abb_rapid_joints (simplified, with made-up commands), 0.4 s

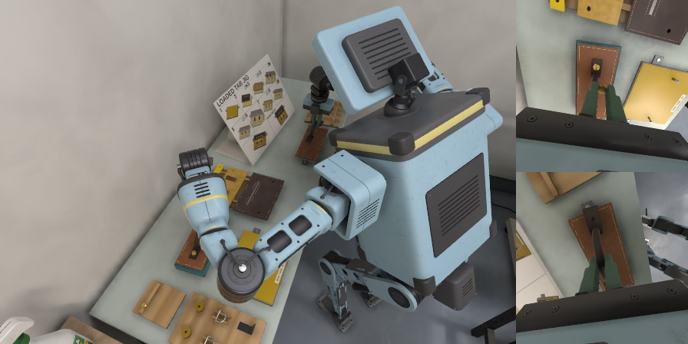R joints 140 19 -105 102 -74 78 -38, 469 -41 100, 0 0 -100, -89 -45 0, 11. L joints 115 104 -71 118 97 -101 -41, 320 534 131, -1 1 -100, -83 -55 0, 14. Torso joints 353. Base. Camera -219 667 877, 58 -34 -74, -55 -83 -4
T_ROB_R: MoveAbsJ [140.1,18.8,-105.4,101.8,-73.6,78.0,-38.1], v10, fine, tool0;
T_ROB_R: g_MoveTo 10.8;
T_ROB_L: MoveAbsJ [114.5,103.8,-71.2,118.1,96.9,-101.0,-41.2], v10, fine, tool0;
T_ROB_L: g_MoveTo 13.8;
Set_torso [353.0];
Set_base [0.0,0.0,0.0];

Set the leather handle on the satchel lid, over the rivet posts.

T_ROB_R: MoveAbsJ [138.3,15.2,-104.8,102.5,-75.2,77.1,-41.0], v100, fine, tool0;
T_ROB_R: g_MoveTo 0.2;
T_ROB_L: MoveAbsJ [112.5,91.4,-68.2,126.5,98.3,-101.2,-20.5], v300, fine, tool0;
T_ROB_L: g_MoveTo 0.0;
Set_base [-0.1,-0.3,0.0];
